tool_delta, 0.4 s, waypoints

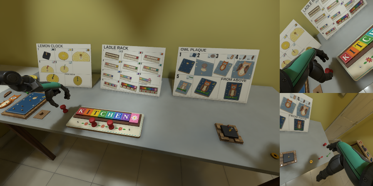R 474 224 183, 0 100 -1, 84 1 54, 96, tips 15 -12 123, 21 106 124, 4 106 125, -13 107 122, -28 104 102. L -408 389 425, 0 100 0, -33 0 -94, 46, tips 15 -16 124, 24 -78 125, 6 -77 125, -10 -41 66, -22 -39 60. Base. Head 11 32. Camera 494, -2 63 77, 100 3 0

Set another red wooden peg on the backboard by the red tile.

R500500500t500500500 L450494523499500469500t500500500i500500500m500500500r500500500l500501500 B500500500 E500500
